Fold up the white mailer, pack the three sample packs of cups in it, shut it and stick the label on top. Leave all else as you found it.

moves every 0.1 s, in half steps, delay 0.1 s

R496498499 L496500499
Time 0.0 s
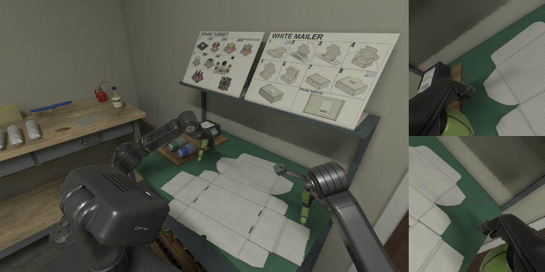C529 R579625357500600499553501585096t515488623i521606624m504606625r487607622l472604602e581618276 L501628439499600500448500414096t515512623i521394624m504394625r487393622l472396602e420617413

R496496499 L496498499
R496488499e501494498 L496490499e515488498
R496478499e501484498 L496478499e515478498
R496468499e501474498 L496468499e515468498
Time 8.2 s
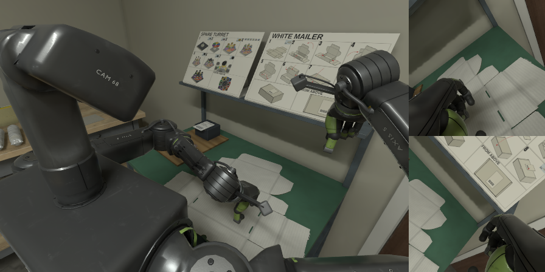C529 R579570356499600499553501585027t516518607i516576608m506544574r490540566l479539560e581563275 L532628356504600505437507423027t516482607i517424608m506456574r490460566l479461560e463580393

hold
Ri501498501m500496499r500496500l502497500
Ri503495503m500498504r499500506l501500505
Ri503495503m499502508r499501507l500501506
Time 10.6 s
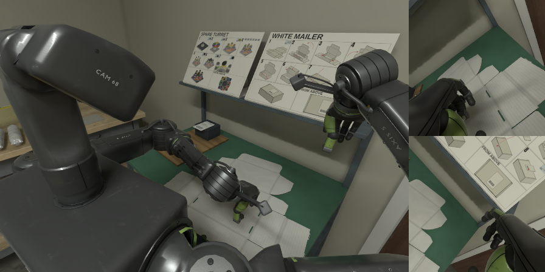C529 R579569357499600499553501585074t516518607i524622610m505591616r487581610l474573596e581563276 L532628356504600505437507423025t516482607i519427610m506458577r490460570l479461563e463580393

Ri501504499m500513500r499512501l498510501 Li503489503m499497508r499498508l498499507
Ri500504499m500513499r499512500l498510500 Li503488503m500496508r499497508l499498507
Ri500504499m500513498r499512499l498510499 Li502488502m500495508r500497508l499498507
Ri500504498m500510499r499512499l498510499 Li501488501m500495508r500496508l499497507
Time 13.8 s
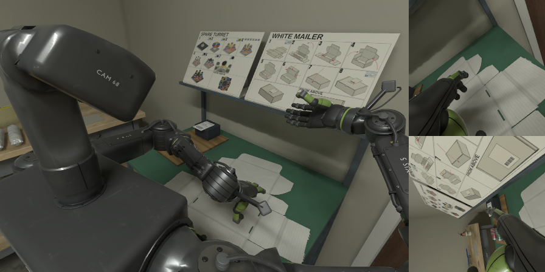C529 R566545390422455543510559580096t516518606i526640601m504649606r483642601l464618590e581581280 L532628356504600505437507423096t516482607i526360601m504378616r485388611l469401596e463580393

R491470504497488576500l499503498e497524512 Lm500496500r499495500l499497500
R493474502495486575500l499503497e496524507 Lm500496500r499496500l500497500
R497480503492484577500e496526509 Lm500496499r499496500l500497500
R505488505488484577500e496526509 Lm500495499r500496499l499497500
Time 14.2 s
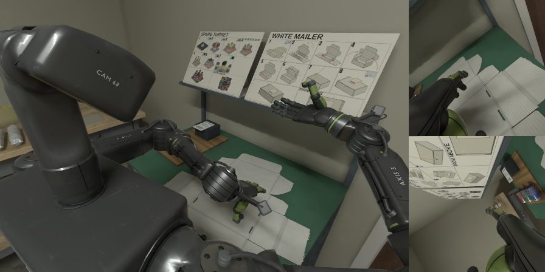C529 R567538391455420540468556576096t516518606i526640601m504650606r483642601l463622587e581586281 L532627356504600505437507423096t516482607i526360600m504372616r484382611l468397596e463580393

R510498511485484579500e496524509 Lm500495499r500495499l499497500
R513508514483482580500e496522509 Lm500496499r500496499l499496499
R516522517479480581500e495524505 Lm500496499r500496499l499496499
R517534521474480582500e495524505 Lm500496499r500496499l499496499
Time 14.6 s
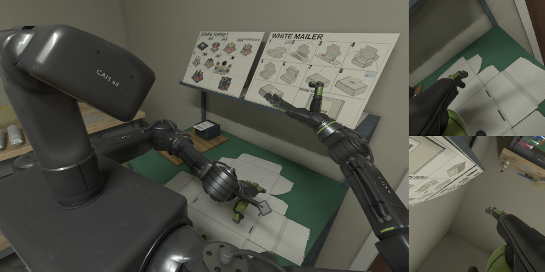C529 R573540395501413549430534563096t516518606i526640601m504650606r483642601l463622587e580590281 L532628356504600505437507423096t516482607i526360600m504367614r484377610l467392595e463580393

R516546525472482582500e495522505 Lm500496499r500496499l499496499
R510558525470482581500e495520503 Lm500496499r500496499l499496498
R505572528468480581500e495518503 Lm500496498r500496499l499496498
R498586531462480581500e495516503 Lm500496498r500496499l499496498
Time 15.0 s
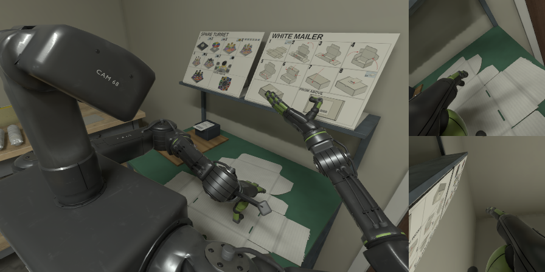C529 R578554402539439569412496547096t516518606i526640601m504650606r483642601l463622587e579595282 L532628356504600505437507423096t516483607i526360600m504361612r484371608l465387593e463580393

R491598533456480579500e495516503 Lm500496498r499496498l499497498
R483616535448482579500e496512507 Lm500496498r499496498l499497498
R472630534437484572500 Lm500496498r499496498l499497498
R469628525433488559500e498500514 Lm500496497r500496498
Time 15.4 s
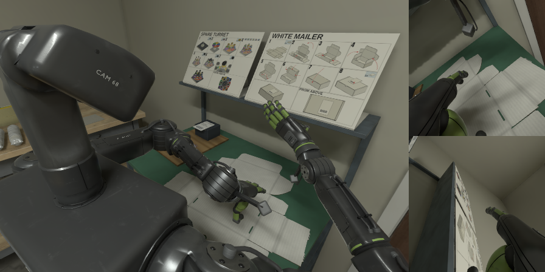C529 R577581410548497588418463543096t516518606i526640601m504650606r483642601l463622587e577601283 L532628356504600505437507423096t516483607i526360600m504355609r483365606l464382590e463580393

R477616515435492543500e501492519 Lm500496497r500496498l499497498
R484602506438494529500e503486521 Lm500496497r500496497l499497497
R489586495443494520500e503486521 Lr500496497
R491576485446494515500e498496522 Lr500497497
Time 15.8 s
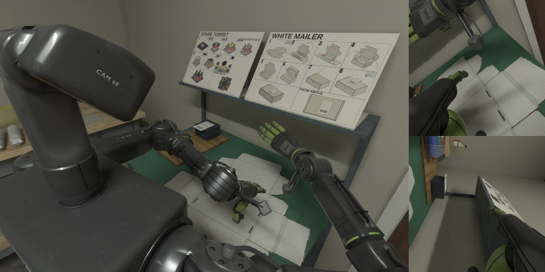C529 R576607412538548579425466557096t516518606i526640601m504650606r483642601l463622587e577599287 L532628356504600505437507423096t516483607i526360600m504350606r483360603l463379588e463580393

R494568478449494513500e496502524
R495560474451494512500e495502526
R496554468454494511500e495502526
R493546465456494511500e493504525
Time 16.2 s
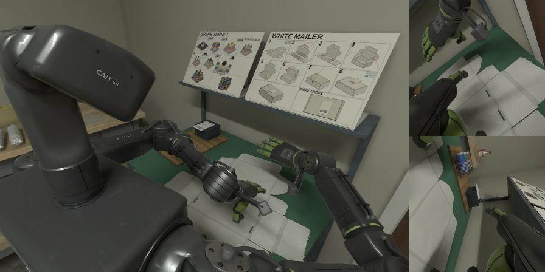C529 R575622406529577557425481563096t516518606i526640601m504650606r483642601l463622587e577598291 L532628356504600505437507423096t516483607i526360600m504350606r483359601l463379587e463580393

R491538463458496512500e493502525
R492530461460494510500e494500523
R490526458463494509500e496498524
R490520458466494510500e494502521
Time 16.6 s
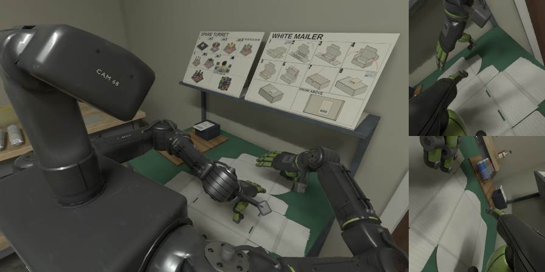C529 R574630397520592533423494563096t516518606i526640601m504650606r483642601l463622587e576598295 L532628356504600505437507423096t516483607i526360600m504350606r483359601l462379587e463580393

R492514459469494508500
R492512461471494507500
R491508464473494507500
R490504468476494506500e494500523
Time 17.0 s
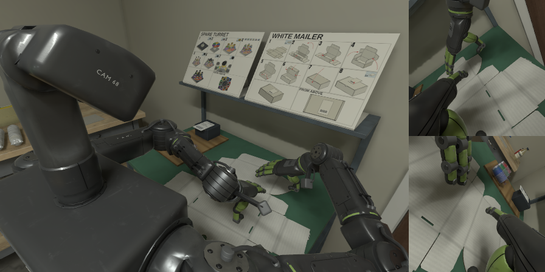C529 R572633388513598513420502560096t516518606i526640601m504650606r483642601l463622587e576597297 L532628356504600505437507423096t516483607i526360600m504350606r483359601l462379587e463580393

R491500471480496505500e494504523
R493500473482496506500
R494500478484496504500
R494498482487498503500
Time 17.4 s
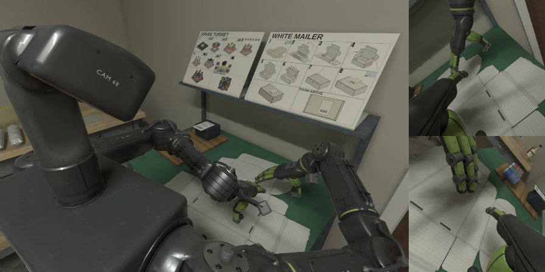C529 R571634382508600500418507556096t516518606i526640601m504650606r483642601l463622587e575597299 L532628356504600505437507423096t516483607i526360600m504350606r483359601l463379587e463580393

R493498486491498502500
R494498490494498500500
hold
R497498497
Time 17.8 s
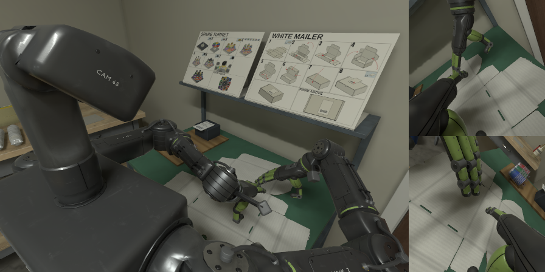C529 R571634380507600495417509555096t516518606i526640601m504650606r483642601l463622587e575596300 L532628356504600505437507423096t516483607i526360600m504350606r483359601l462379587e463580393

hold
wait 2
B497506498
B491518495
B485532491
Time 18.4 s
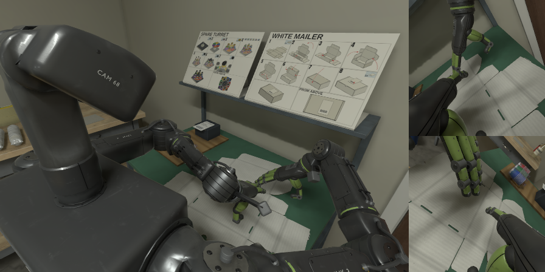C529 R570634379507600495417508556096t516518606i526640601m504650606r483642601l463622587e572596299 L531628356504600505436506423096t516483607i526360600m504350606r483359601l463379587e460580393

B481540488
B481541488
B484534490
B491520494
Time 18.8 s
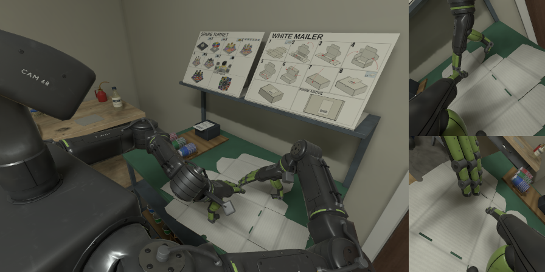C529 R550632379508600495419510558096t516518606i526640601m504650606r483642601l463622587e554596297 L510627357506600505434507425096t516483607i526360600m504350606r483359601l462379587e445580395

hold
hold
hold
hold
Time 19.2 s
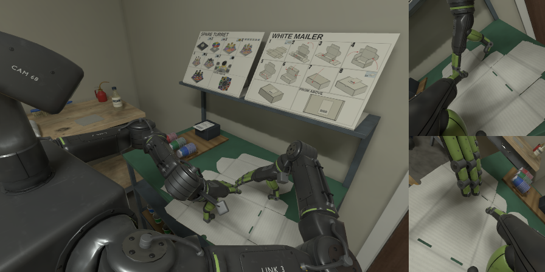C529 R553634377507600495419508559096t516518606i526640601m504650606r483642601l463622587e553596295 L513628355504600505433507426096t516483607i526360600m504350606r483359601l463379587e446580393

L486498505501500498500
hold
L494500500
hold
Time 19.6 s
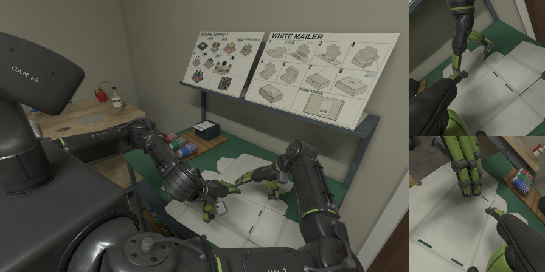C529 R551633378507600495419509558096t516518606i526640601m504650606r483642601l463622587e553596295 L511627356505600505433507426096t516483607i526360600m504350606r483359601l462379587e445580394

hold
hold
R464522517 L463530513503500497500
R436546537 L433560528508500492500e446566541
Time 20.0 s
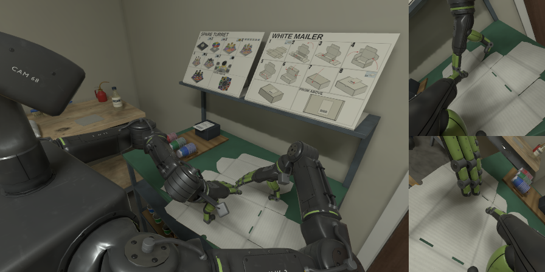C529 R549635378507600495419509559096t516518606i526640601m504650606r483642601l463622587e552597296 L509630356506600507433509426096t516482607i526360600m504350606r483358601l462379587e444581395

R433560540 L421574533509500490500e436586539
R451564530 L422574529508500492500
R472574513 L425574526510500494500
R489576501 L432568521508498494500e437544527
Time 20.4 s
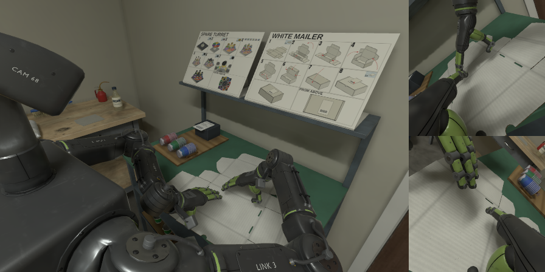C529 R539650386507600494419509558096t516518606i526640601m504650606r483642601l463622587e548604301 L493645364512598513434518427096t516482607i526360600m504350606r483358601l462379587e431595402

R497562495 L458542512505500495500e454530517
R497542497 L482516504502500499500
R497526497m500496504
Rm499491509r499500501
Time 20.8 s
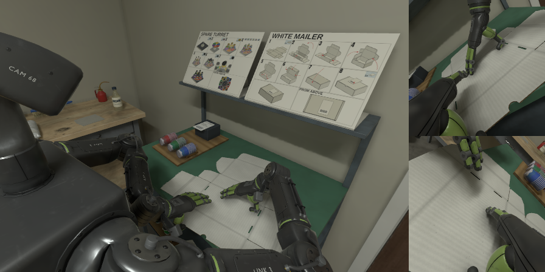C529 R539657386506600497419506559096t516518606i526641600m505654601r483642600l463622587e547608300 L488651365514598516435521427096t516483607i526360600m504350606r483358601l462379587e427600404

Rm499489511r499499501
Rm498488511r499499502
Rm498488511
R497518495r500499500
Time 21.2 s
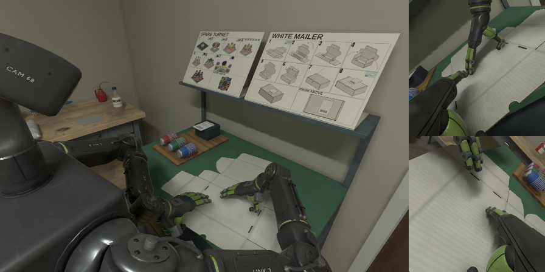C529 R539657386505600498419505559096t516517606i526640600m505652603r482642601l463622587e547608300 L488651365514598516435521427096t516483607i526360600m504350606r483358601l462379587e426600404

Rm497490510r500502497 L498502499
Rm497491509r500504495 L498504501
hold
hold
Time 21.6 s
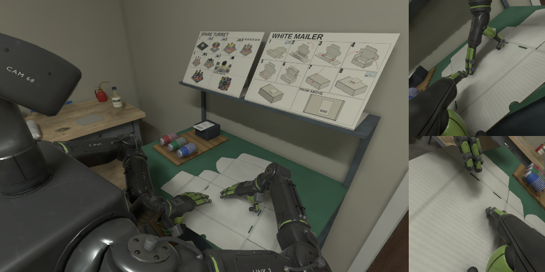C529 R539657386505600498419505558096t516517606i526640601m504652603r483643600l463622587e547608300 L488651366514598516435521427096t516483607i526360600m504350606r483358601l462379587e426600404

Rm500495505r500504495
Rm500493508
R497520495
R496526493
R494532492m499488511
R494534490m498489511
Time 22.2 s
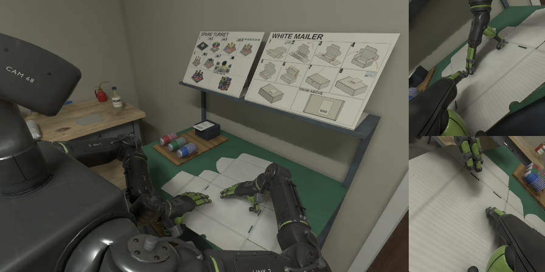C529 R539657386505600498419505559096t516518606i526640600m505653603r483644599l463622587e547608300 L488651366514598516435521427096t516483607i526360600m504350606r483358601l462379587e426600404

R494536490
hold
hold
R494538492 L499524504
R494540492 L498548506
